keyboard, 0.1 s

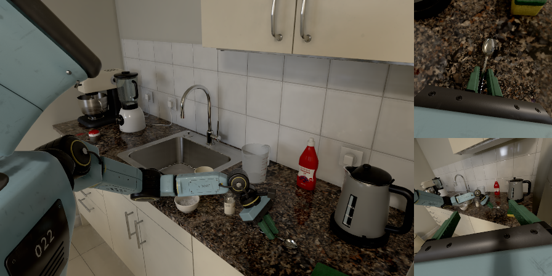R 24 357 279, 26 7 96, 97 -4 -26, 110. L 198 660 759, 53 81 -25, -64 19 -75, 17. Camera 679, -1 39 92, 100 3 0

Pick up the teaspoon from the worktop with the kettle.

-
